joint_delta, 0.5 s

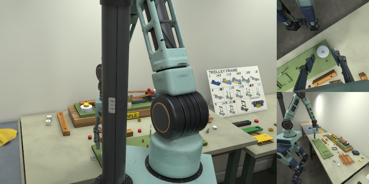R joints -37 25 6 131 -7 24 33, 300 237 81, 1 0 -100, -26 96 -1, 68. Torso joints 376. Base. Camera -582 27 627, 93 11 -35, 14 -99 4

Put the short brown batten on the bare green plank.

R500556421366585578676479
